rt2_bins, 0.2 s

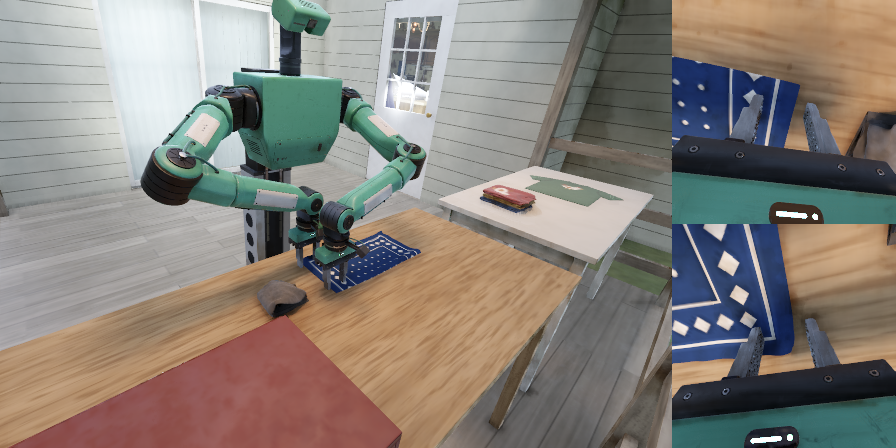R 378 -144 822, -1 5 -100, -4 -100 -5, 47. L 513 -148 824, 0 6 -100, -3 -100 -6, 46. Base. Camera 1084 -690 1391, -66 61 -44, 65 75 7

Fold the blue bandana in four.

0 128 128 121 128 128 128 146 129 127 119 128 128 128 148 128 128 128
